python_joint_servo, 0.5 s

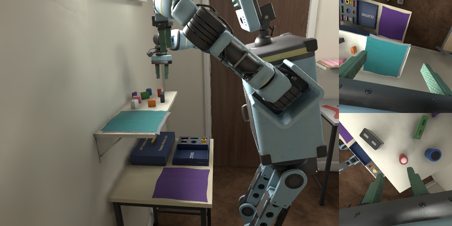R joints 124 43 -99 79 -72 95 -30, 531 -286 450, 3 9 -100, 92 -40 -1, 47. L joints 143 20 -89 72 -55 115 -120, 416 116 657, 0 0 -100, 0 100 0, 110. Torso joints 501. Base. Camera 230 1091 751, 18 -92 -35, -98 -17 -8
right.servo_j([2.169, 0.756, -1.730, 1.384, -1.255, 1.657, -0.530])
right.gripper.move(0.047)
left.servo_j([2.504, 0.350, -1.549, 1.252, -0.965, 2.011, -2.091])
left.gripper.move(0.110)
torso.move(0.501)
base.move(0.000, 0.000, 0.000)

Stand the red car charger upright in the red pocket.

right.servo_j([2.090, 0.718, -1.742, 1.314, -1.294, 1.588, -0.623])
left.servo_j([2.505, 0.350, -1.549, 1.251, -0.964, 2.012, -2.092])
